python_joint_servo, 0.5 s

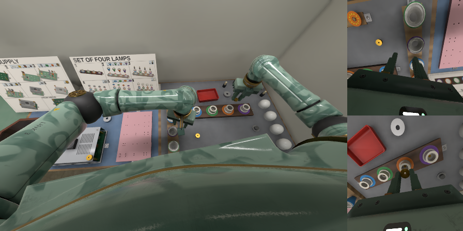R joints 16 54 -16 100 94 -115 75, 394 -425 110, 0 1 -100, -34 -94 -1, 24. L joints 66 -3 -96 92 96 -105 101, 308 -89 110, 0 0 -100, 49 87 0, 41. Torso joints 424. Base. Camera 103 -13 629, 44 -9 -89, -21 -98 0
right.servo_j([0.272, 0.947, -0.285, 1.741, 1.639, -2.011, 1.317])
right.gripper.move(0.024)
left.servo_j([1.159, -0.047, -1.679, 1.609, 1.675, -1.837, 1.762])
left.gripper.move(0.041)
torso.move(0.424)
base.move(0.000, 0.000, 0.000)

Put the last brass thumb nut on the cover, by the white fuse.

right.servo_j([0.279, 0.944, -0.290, 1.742, 1.639, -2.017, 1.324])
right.gripper.move(0.013)
left.servo_j([1.159, -0.042, -1.678, 1.612, 1.674, -1.835, 1.759])
base.move(-0.025, -0.053, -0.126)
